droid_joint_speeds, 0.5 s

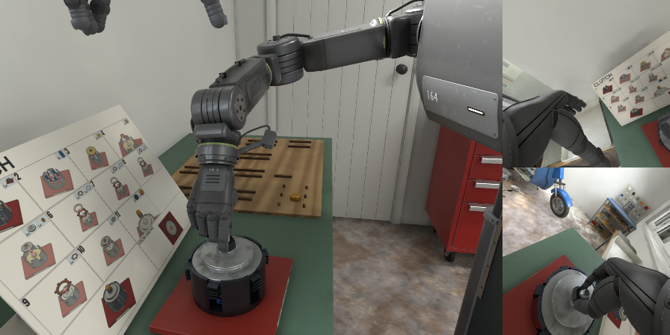R joints 80 13 -94 82 88 -51 -13, 504 88 109, -2 -10 -99, 18 98 -10, 9, tips 13 23 105, 14 54 105, 5 36 58, -8 34 52, -17 34 47. L joints 145 48 -124 102 98 -67 49, 539 224 420, 0 0 -100, -100 0 0, 81, tips 13 10 103, 18 -89 104, 3 -90 105, -11 -90 102, -24 -88 86. Torso joints 793. Base. Camera 477 526 410, -4 -92 -38, -100 5 -3

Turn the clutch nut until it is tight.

[0.12, -0.03, -0.17, 0.32, -0.92, -0.22, 2.06, 1.00, 0.002, 0.002, 0.000, 0.000, 0.000, 0.000, 0.000, 0.000, -0.006, 0.000, 0.000, -0.005, -0.001, -0.001, -0.006, 0.00, -0.01, 0.00, -0.01, 0.01, 0.00, -0.01, 0.00, 0.000, 0.000, 0.000, 0.000, 0.000, 0.000, 0.000, 0.000, 0.000, 0.000, 0.000, 0.000, 0.000, 0.000, 0.000, -0.003, 0.000, 0.000, 0.000]
